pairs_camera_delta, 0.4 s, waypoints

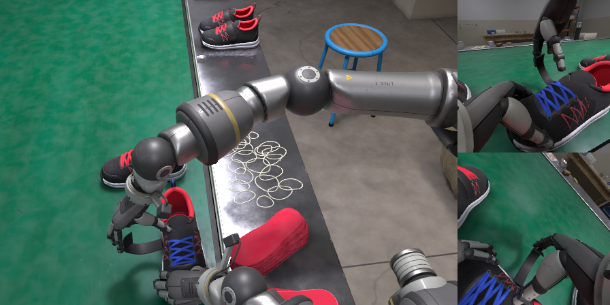R -166 166 841, 27 65 71, -94 33 6, 81, tips 13 -10 103, 20 90 104, 5 90 105, -8 33 55, -18 33 50. L -88 239 851, -9 14 99, 99 -9 10, 75, tips 13 5 105, 18 -82 106, 4 -83 106, -11 -87 102, -22 -80 90. Camera 788, 0 -72 -70

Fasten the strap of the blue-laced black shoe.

R: position x=+35 y=-20 z=-25 rotation rx=-0.7 ry=-2.0 rz=+2.1 thumb thumb_x=+0 thumb_y=+0 thumb_z=+0 index index_x=+0 index_y=+0 index_z=+1 middle middle_x=+0 middle_y=+0 middle_z=+1 ring ring_x=+0 ring_y=+0 ring_z=+0 little little_x=+0 little_y=+0 little_z=+0 | L: position x=+0 y=+1 z=+1 rotation rx=+0.0 ry=+0.0 rz=-0.1 grip=-15 thumb thumb_x=-1 thumb_y=-39 thumb_z=-2 index index_x=-2 index_y=+22 index_z=+1 middle middle_x=-1 middle_y=+11 middle_z=+0 ring ring_x=+0 ring_y=+4 ring_z=+1 little little_x=+0 little_y=+2 little_z=+1
